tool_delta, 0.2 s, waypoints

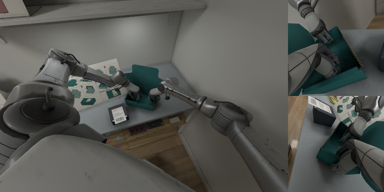R 82 680 481, 10 99 -2, -95 10 30, 11, tips 16 37 134, 25 63 134, 7 64 134, -11 46 58. L -70 701 530, 2 100 -1, -99 2 16, 8, tips 17 -40 132, 25 -63 134, 6 -65 134, -11 -44 67. Base. Head 28 52. Camera 718, 0 78 62, 100 0 0

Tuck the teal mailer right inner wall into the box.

R500498513500502501489t501511497i500498499m499498500r500499503 L501502513499500500504t499502501i500498501m500499501r500500500 B500500500 E500500
